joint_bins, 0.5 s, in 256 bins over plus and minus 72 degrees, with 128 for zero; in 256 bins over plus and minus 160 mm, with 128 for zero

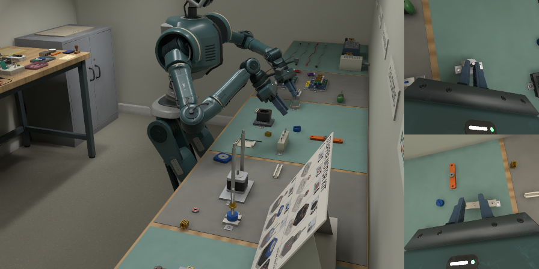R joints 34 44 -34 131 -148 93 46, 474 -202 145, 66 6 -75, 9 -100 0, 31. L joints 34 71 -50 127 -133 55 36, 452 255 70, 58 -22 -78, -36 -93 0, 9. Torso joints 419. Base. Camera 701 -1765 714, -31 86 -40, 94 33 0

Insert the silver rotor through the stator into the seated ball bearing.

128 128 128 128 128 128 128 71 130 128 129 129 130 130 128 0 128 128 128 128
